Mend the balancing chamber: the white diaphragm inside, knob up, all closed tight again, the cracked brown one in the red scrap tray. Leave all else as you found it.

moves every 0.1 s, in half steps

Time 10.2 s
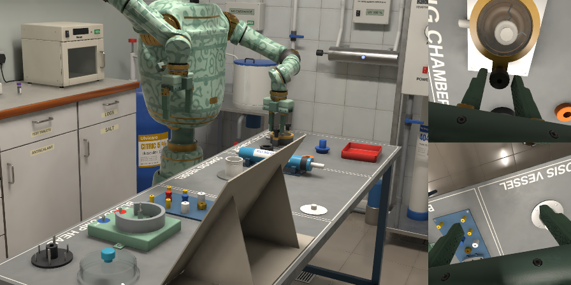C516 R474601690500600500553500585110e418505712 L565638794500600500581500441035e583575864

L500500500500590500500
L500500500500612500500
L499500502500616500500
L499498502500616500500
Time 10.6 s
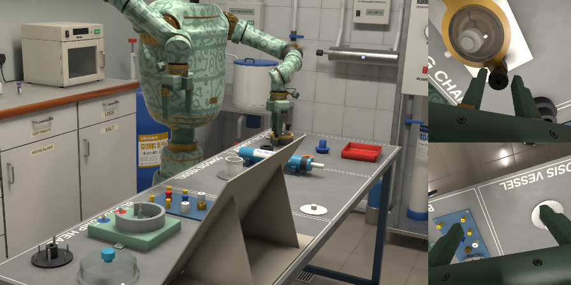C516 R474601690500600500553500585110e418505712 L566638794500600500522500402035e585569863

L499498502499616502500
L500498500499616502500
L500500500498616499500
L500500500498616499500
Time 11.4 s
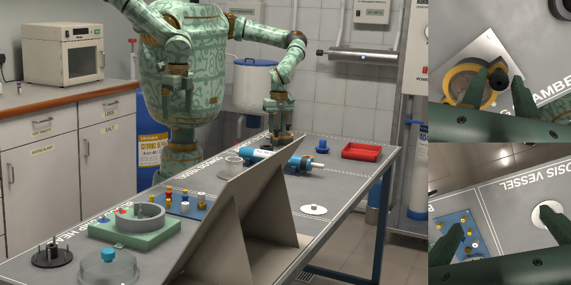C516 R474601690500600500553500585110e418505712 L565638795500600500401500488035e588555857

L500498500500616500500
L500498500499616502500
L499498502499616502500
L499500502500614500500
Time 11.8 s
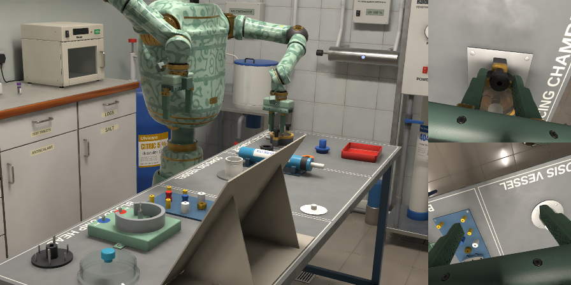C516 R474601690500600500553500585110e418505712 L565638794500600500419500558035e588549855

L499500502498616499500
L500498500500616500500
L500498500500616500500
L500498500500616500500
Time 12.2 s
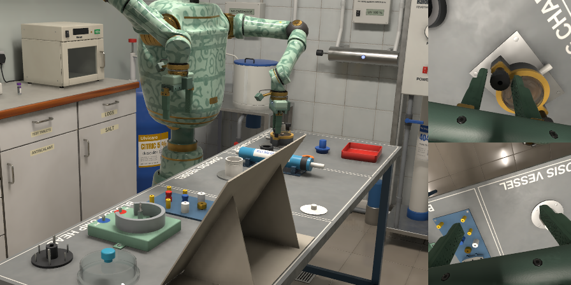C516 R474601690500600500553500585110e418505712 L565638794501600500499500600035e587544851

L499500502499616502500
L499500502499616502500
L500500500500614500500
L500498500500614500500
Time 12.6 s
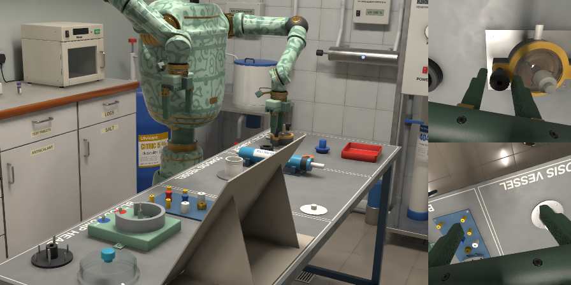C516 R474601690500600500553500585110e418505712 L565638795500600499566501575035e586539848

L500498500500608500500
L499500502500570500500
L500500500500528500500
hold
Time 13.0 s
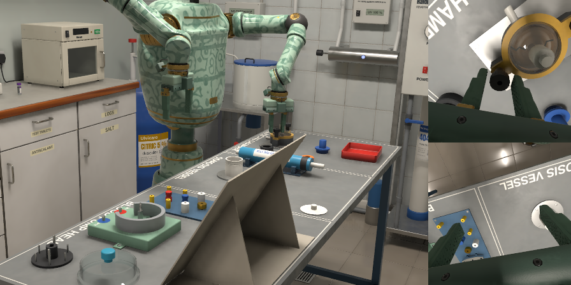C516 R474601690500600500553500585110e418505712 L565638794500600500598500522035e585537847

hold
L499498502500498500476
hold
hold
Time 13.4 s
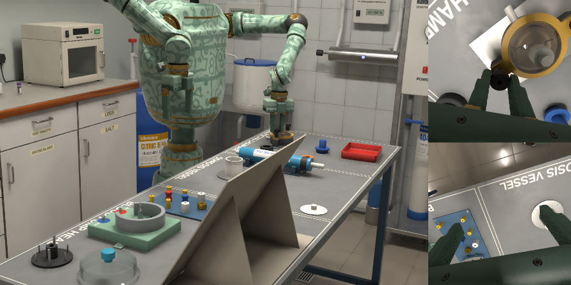C516 R474601690500600500553500585110e418505712 L565638794500600500597500523025e585537847

hold
L499498502500492500500
L499498502500454500500
L500498500500412500500
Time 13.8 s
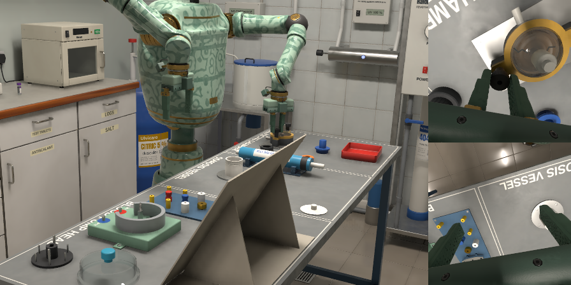C516 R474601690500600500553500585110e418505712 L565638794500600500594500535025e585537847

L500498500500390500500
L500498500500386500500
L498498499501384498500
L498498499502384501500
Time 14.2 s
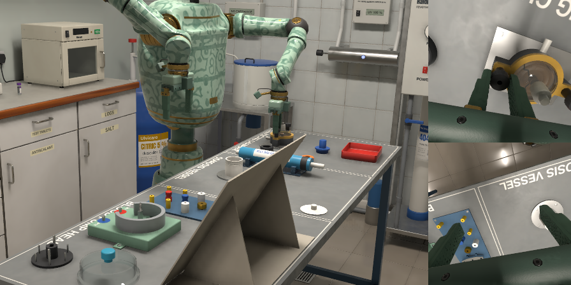C516 R474601690500600500553500585110e418505712 L566638794500600499539501592025e587541850

L498498499502386501500
L498498499500386500500
L498498499500384500500
L498498499502384501500
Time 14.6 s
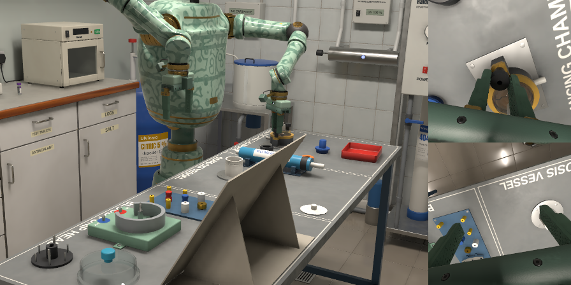C516 R474601690500600500553500585110e418505712 L566638795500600499449501586025e588546853

L498498499502384501500
L498498499500386500500
L498498499500386500500
L499498498500384500500
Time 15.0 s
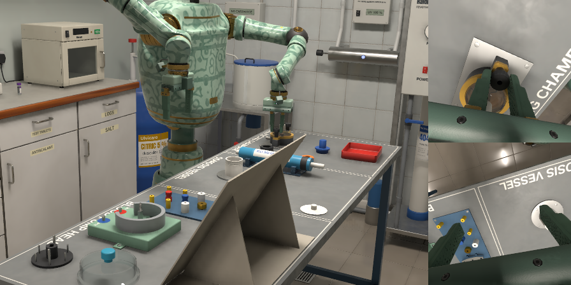C516 R474601690500600500553500585110e418505712 L566638795501600499402501520025e588552856

L499498498500384500500
L499498498499384502500
L499498498499386502500
L499498498500386500500
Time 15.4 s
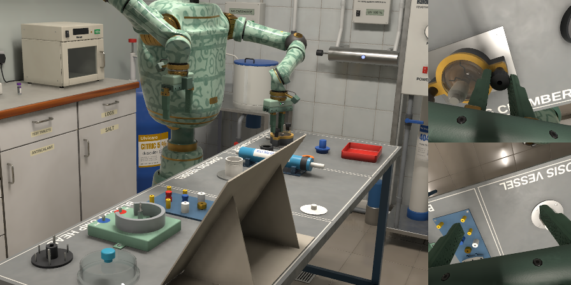C516 R474601690500600500553500585110e418505712 L565638795501600500414500449025e588558859

L499498498500386500500
L499498498499384502500
L499498498500384500500
L499498498500384500500
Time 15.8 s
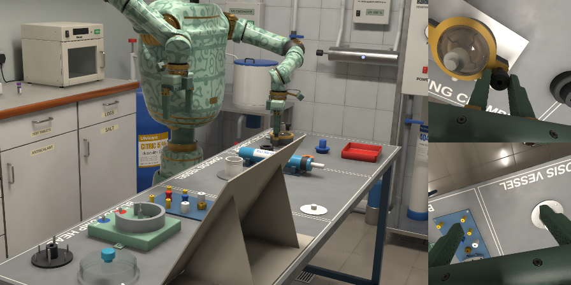C516 R474601690500600500553500585110e418505712 L565638795500600500490500401025e586565862

L499498498500386500500e493526508
L499496498500386500500
L499496498500384500500
L499496498500392500511
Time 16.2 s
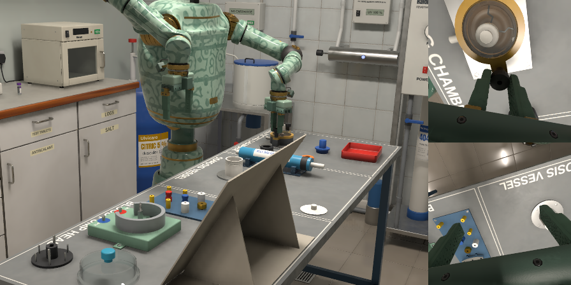C516 R474601690500600500553500585110e418505712 L565638795501600500566500425025e585571864

L499496498499432502500
L498498499499474502500
hold
L500500500500508500500
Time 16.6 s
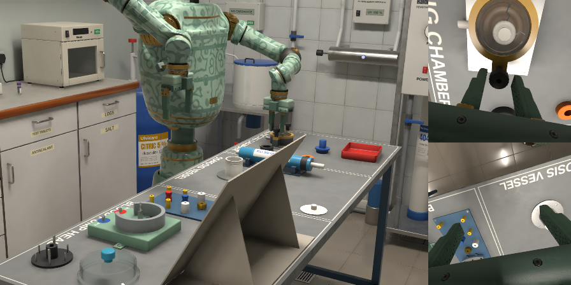C516 R474601690500600500553500585110e418505712 L566637794500600499580500440036e584574864

L499500502500546500500
L499500502500590500500
L498500499500612500500
L498500499500616500500
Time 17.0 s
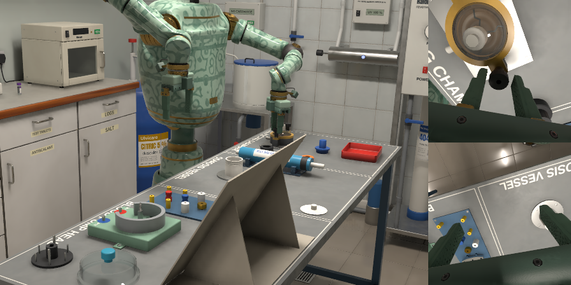C516 R474601690500600500553500585110e418505712 L565638794500600500530500404036e585569863

L499498502498616499500
L499498502498616499500
L499498502500616500500
L500500500500616500500
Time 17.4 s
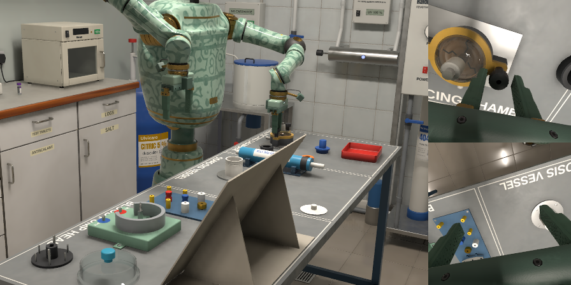C516 R474601690500600500553500585110e418505712 L565638795500600500448500414036e587562861

L500500500500614500500
L499500502500614500500
L499498502500616500500
L500498500500616500500
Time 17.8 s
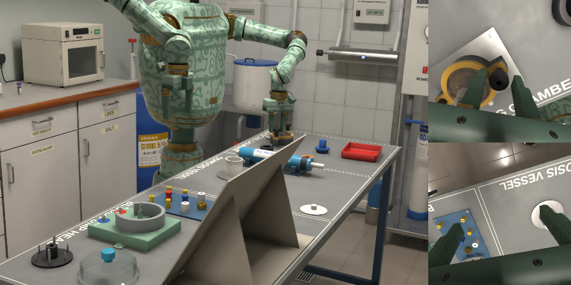C516 R474601690500600500553500585110e418505712 L565638795501600500402500481036e588556858

L500498500499616502500
L499500502499616502500
L499500502500616500500
L500498500498614499500
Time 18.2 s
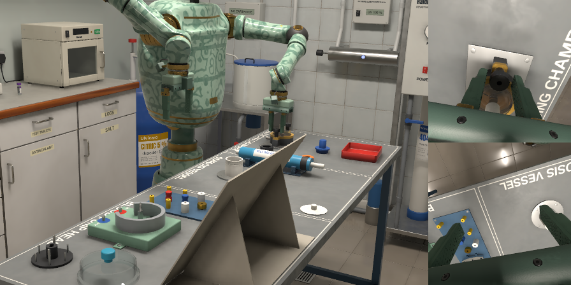C516 R474601690500600500553500585110e418505712 L565638795500600500414500551036e588550855

L500498500498614499500
L499498502500616500500
L499498502500616500500
L500498500500616500500
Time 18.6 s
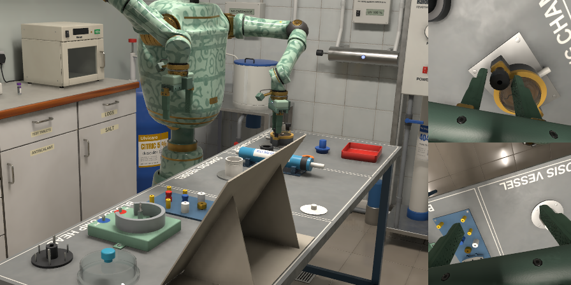C516 R474601690500600500553500585110e418505712 L566637795501600499481501598036e587544852

L500500500500616500500
L500500500500616500500
L500500500500616500500
L499498502500616500500
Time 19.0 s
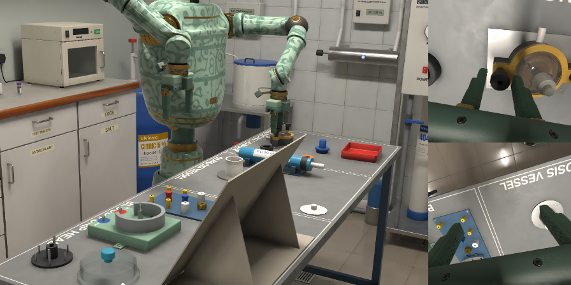C516 R474601690500600500553500585110e418505712 L565638794500600499568500573036e586540849

L499498502500616500500
L498500501500608500500
L500500500500568500500
L502498501500526500500
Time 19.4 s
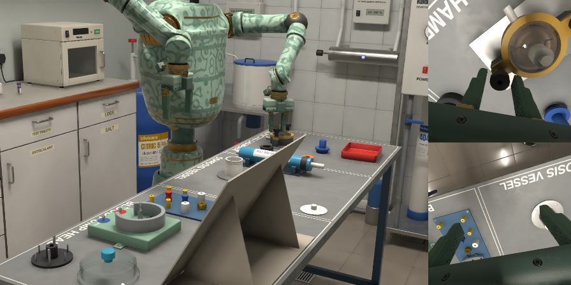C516 R474601690500600500553500585110e418505712 L565638794500600499598500522036e585536846

hold
hold
L498500499500500500476
hold
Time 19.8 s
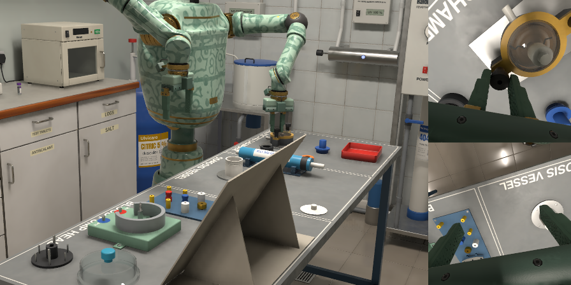C516 R474601690500600500553500585110e418505712 L565637794500600499598500519025e585536846

hold
hold
L499500502500492500500
L499500502500452500500
L500500500500410500500
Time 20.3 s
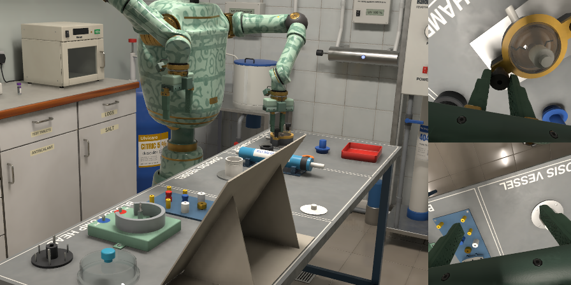C516 R474601690500600500553500585110e418505712 L565637794500600499595500532025e585537847

L500500500502390501500
L500500500502386501500
L498500499500384500500
L498500499500384500500
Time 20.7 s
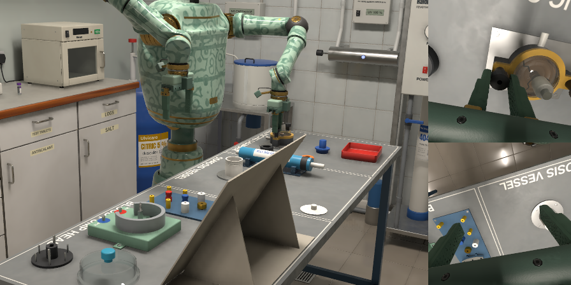C516 R474601690500600500553500585110e418505712 L566637794500600499541501591025e587540850

L498500499502384501500
L498500499502384501500
L498500499500384500500
L498500499500386500500
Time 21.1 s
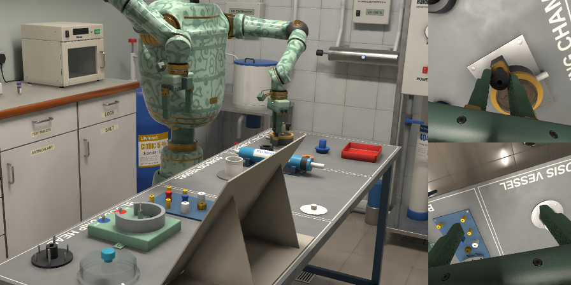C516 R474601690500600500553500585110e418505712 L566637795501600499460501592025e588545853

L498500499500386500500
L498500499500384500500
L498498499499384502500
L499498498499384502500
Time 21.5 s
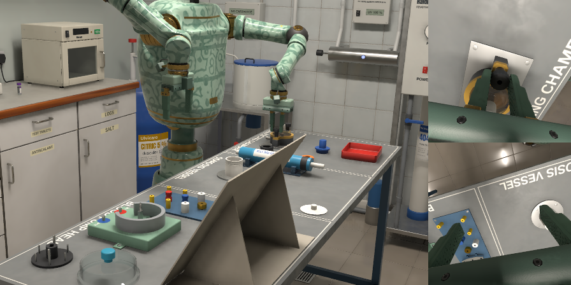C516 R474601690500600500553500585110e418505712 L566637795501600499405501532025e588551856

L499498498499384502500
L499498498499384502500
L499498498499384502500
L499498498499386502500
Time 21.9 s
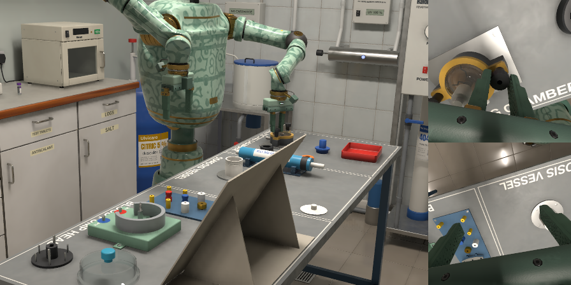C516 R474601690500600500553500585110e418505712 L566637795501600500408500460025e588557859

L499498498500386500500
L499498498500384500500
L499498498499384502500
L499498498499384502500
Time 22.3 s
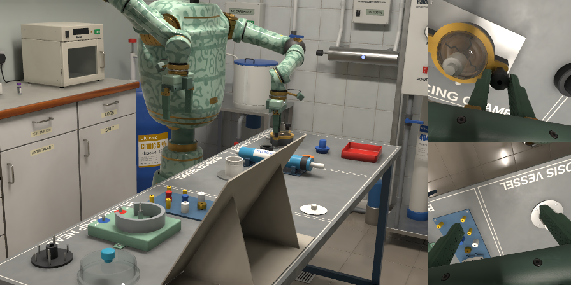C516 R474601690500600500553500585110e418505712 L565637795500600500477500403025e587564861

L499498498500384500500
L499498498500384500500
L499498498500384500500
L499498498500392500511
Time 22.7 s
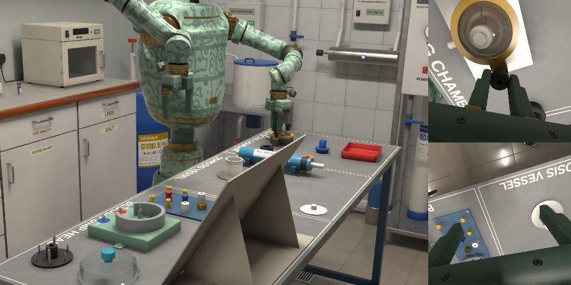C516 R474601690500600500553500585110e418505712 L565637795501600500557500418025e585571864

L499498498499432502500e494514505
L499498498499474502500
L500500500500496500500
L499500502500508500500
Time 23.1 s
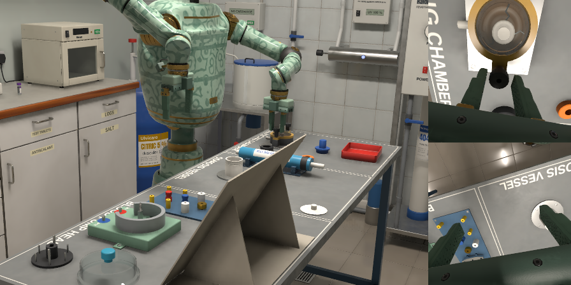C516 R474601690500600500553500585110e418505712 L565637794500600500580500440036e584573864

L499500502500544500500
L500498500500582500500
L500498500500602500500
L500498500498606499500
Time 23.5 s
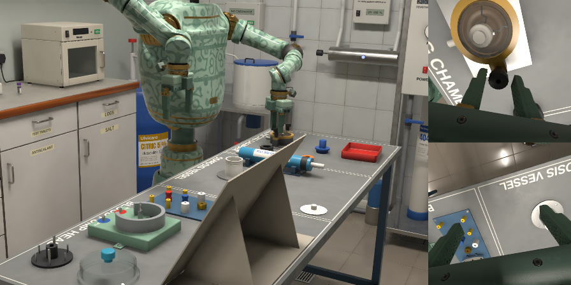C516 R474601690500600500553500585110e418505712 L566637794500600500542500409036e585569863

L499500502498606499500
L499500502500606500500
L500498500500606500500
L500498500500606500500
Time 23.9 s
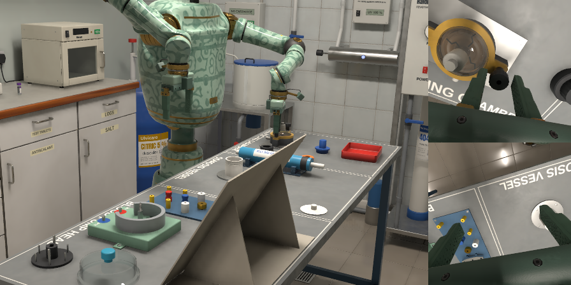C516 R474601690500600500553500585110e418505712 L565637795500600500476500403036e587562861

L499498502500606500500
L499500502500606500500
L499498502500606500500
L500498500500606500500
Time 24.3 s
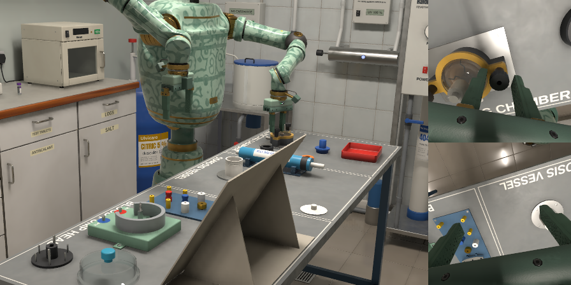C516 R474601690500600500553500585110e418505712 L566637795501600500411500455036e588556858

L498498499499604502500
L500500500499604502500
L500500500498606499500
L499500502498606499500
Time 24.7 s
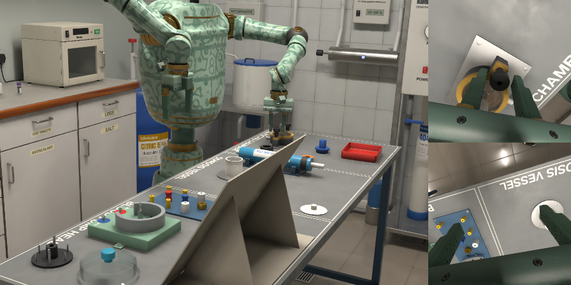C516 R474601690500600500553500585110e418505712 L566637794500600499404501529036e588551856

L499498502500606500500
L500498500500606500500
L500498500500606500500
L499500502500606500500
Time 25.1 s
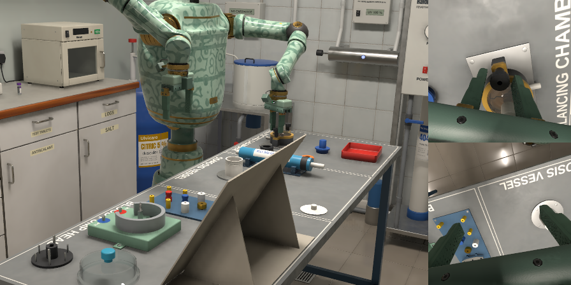C516 R474601690500600500553500585110e418505712 L565637794500600499451501587036e588546853

L499500502500606500500
L500500500500600500500
L500498500500564500500
hold
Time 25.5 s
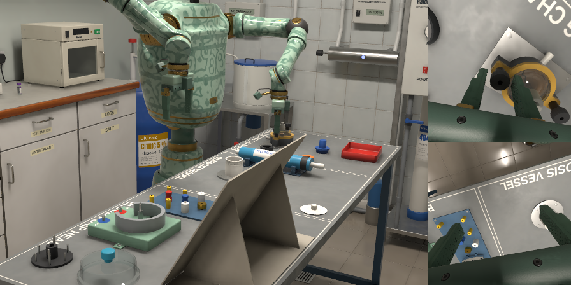C516 R474601690500600500553500585110e418505712 L566637794501600499512501599036e587542850

hold
hold
L500498500500500500476
hold
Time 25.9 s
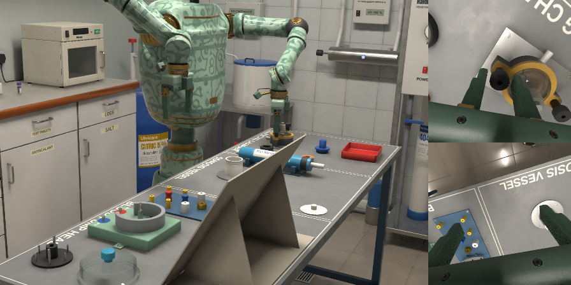C516 R474601690500600500553500585110e418505712 L565637795501600500516500599035e587542850

hold
hold
L500500500500476500500
L500498500500436500500
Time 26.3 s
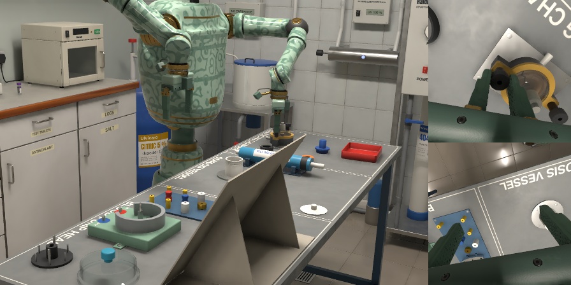C516 R474601690500600500553500585110e418505712 L565637795500600500504500600025e587542851

L500498500500406500500
L500498500500396500500
L500498500500394500500
L500498500500394500500
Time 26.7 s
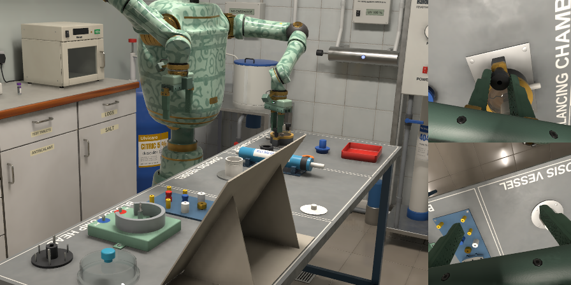C516 R474601690500600500553500585110e418505712 L565637795500600499443501582025e588546853

L500498500500394500500
L498498499500394500500
L498498499500394500500
L498498499499394502500
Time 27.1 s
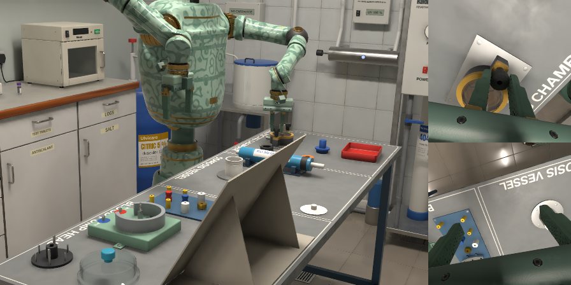C516 R474601690500600500553500585110e418505712 L566637795501600499400501510025e588552856

L498498499499394502500
L498498499500394500500
L498498499500394500500
L498498499499394502500
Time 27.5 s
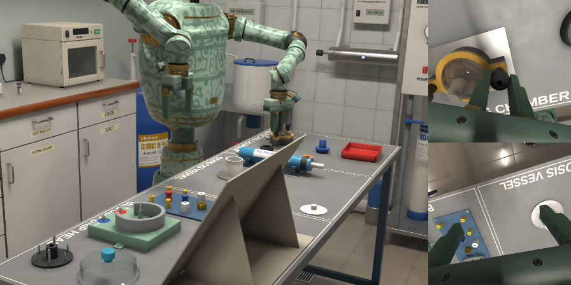C516 R474601690500600500553500585110e418505712 L566637795501600499422500438025e588557859

L498498499499394502500
L498498499500394500500
L499498498499394502500e496522507
L499498498499394502500
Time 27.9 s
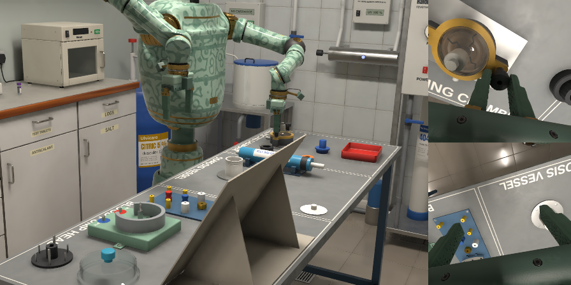C516 R474601690500600500553500585110e418505712 L566637795500600500487500401025e587563861

L498498499500394500500
L498498499500396500500
L498500499500396500500
L499500498500394500500
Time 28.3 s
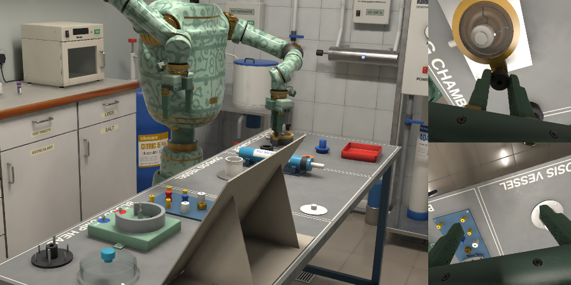C516 R474601690500600500553500585110e418505712 L566637795500600500559500419025e585569863

L499498498500416500500
L499496498498458499500
L499494498
hold
